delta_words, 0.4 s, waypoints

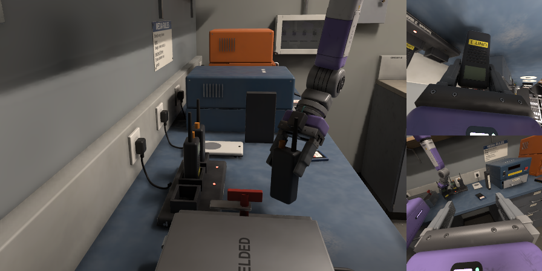R 808 170 879, -96 7 28, 28 5 96, 94. L 179 315 685, -47 77 -44, 69 0 -73, 60. Camera 446, 0 33 94, 100 1 0

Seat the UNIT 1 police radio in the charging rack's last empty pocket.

R right 0 L left 104 up 26 away 3 cw 26 close 16
